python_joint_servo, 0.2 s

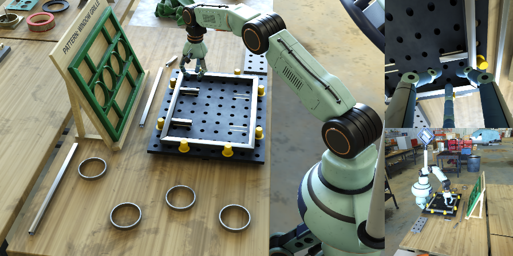R joints 44 55 49 7 71 -6, 475 -465 116, 1 1 -100, 76 -65 0, 34, tips 0 -25 147, 21 12 146, -22 13 147. Torso joints 271. Base. Camera 258 941 1098, 12 -74 -67, -99 -15 -1
arm.servo_j([0.769, 0.956, 0.851, 0.122, 1.231, -0.099])
arm.gripper.move(0.034)
arm.move_thumb(0.000, -0.025, 0.147)
arm.move_index(0.021, 0.012, 0.146)
arm.move_middle(-0.022, 0.013, 0.147)
torso.move(0.271)
base.move(0.000, 0.000, 0.000)

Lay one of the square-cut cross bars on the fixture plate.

arm.servo_j([0.776, 0.960, 0.840, 0.116, 1.241, -0.364])
arm.move_index(0.021, 0.013, 0.147)
arm.move_middle(-0.022, 0.013, 0.146)
